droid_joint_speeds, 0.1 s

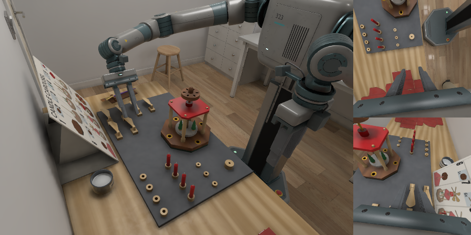R joints 71 37 -74 69 -72 71 -66, 723 -168 90, -1 60 -80, 100 1 0, 36. L joints 94 60 -85 118 -85 97 -32, 520 330 224, 0 0 -100, -100 -1 0, 45. Torso joints 759. Base. Camera 952 495 622, -44 -65 -62, -85 52 6

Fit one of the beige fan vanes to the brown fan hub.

[-0.05, -0.10, -0.02, -0.05, -0.05, -0.08, 0.01, 0.83, 0.00, 0.00, 0.00, 0.00, 0.00, 0.00, 0.00, 0.65, 0.000, 0.000, 0.000, 0.00]
